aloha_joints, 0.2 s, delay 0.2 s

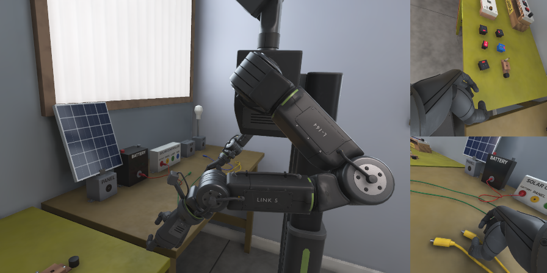R joints -39 72 -21 110 -44 0 123, 264 -298 17, -6 42 -90, 99 15 0, 12, tips 14 22 90, 15 57 92, 5 36 62, -8 34 56, -18 33 50. L joints -53 12 26 136 36 -48 103, 281 320 127, 72 -55 -43, -14 -72 68, 12, tips 14 -22 90, 14 -57 92, 5 -36 63, -8 -34 55, -18 -33 50. Torso joints 856. Base. Camera 41 816 477, 23 -95 -21, -97 -24 4
[-0.925, 0.202, 0.457, 2.381, 0.624, -0.832, 1.800, 0.15, 0.014, -0.022, 0.090, 0.014, -0.057, 0.092, 0.005, -0.036, 0.063, -0.008, -0.034, 0.055, -0.018, -0.033, 0.050, -0.688, 1.248, -0.366, 1.918, -0.766, -0.003, 2.149, 0.15, 0.014, 0.022, 0.090, 0.015, 0.057, 0.092, 0.005, 0.036, 0.062, -0.008, 0.034, 0.056, -0.018, 0.033, 0.050, 0.856, 0.000, 0.000, 0.000]

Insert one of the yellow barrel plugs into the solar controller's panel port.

[-0.923, 0.202, 0.456, 2.380, 0.623, -0.833, 1.800, 0.16, 0.014, -0.021, 0.091, 0.015, -0.057, 0.092, 0.006, -0.036, 0.063, -0.008, -0.034, 0.055, -0.018, -0.033, 0.049, -0.562, 1.185, -0.500, 1.855, -0.776, -0.006, 2.116, 0.04, 0.014, 0.027, 0.090, 0.015, 0.049, 0.092, 0.005, 0.037, 0.061, -0.008, 0.034, 0.055, -0.018, 0.033, 0.050, 0.856, 0.000, 0.000, 0.000]
